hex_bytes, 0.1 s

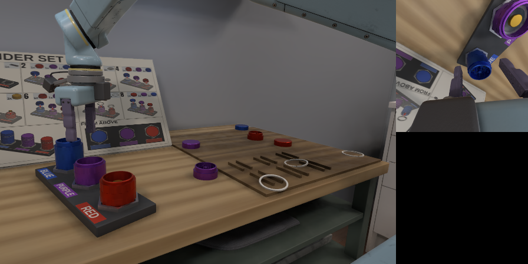R -225 111 529, -1 100 0, -8 0 -100, 63. Base. Camera 206, 1 21 98, 100 -2 0

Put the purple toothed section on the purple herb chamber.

8678198198018085AE20B800800800
